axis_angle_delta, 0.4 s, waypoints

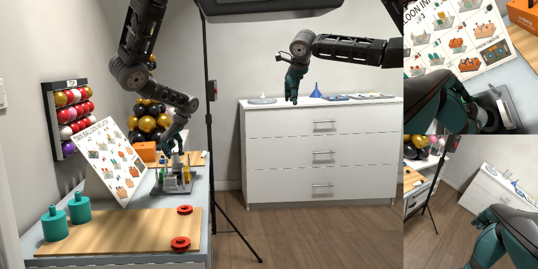R 370 -139 324, 0 0 -100, 100 -1 0, 96, tips 15 -12 123, 21 106 124, 4 106 125, -13 107 122. L 433 329 112, 2 -18 -98, 28 -95 17, 18, tips 16 -23 124, 16 -68 125, 7 -45 63, -10 -42 56. Base. Camera -834 117 476, 97 7 -22, 6 -100 -6

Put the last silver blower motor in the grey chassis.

right position: 0.0 0.0 0.0
left position: 0.0 0.0 -3.1; rotation: 0.54 -0.84 0.08 0.4; gripper: 0.3; thumb: 0.1 -1.6 -0.4; index: 0.2 1.6 -0.4; middle: 0.0 0.0 0.0; ring: 0.0 0.0 0.0
base: 0.0 0.0 0.0
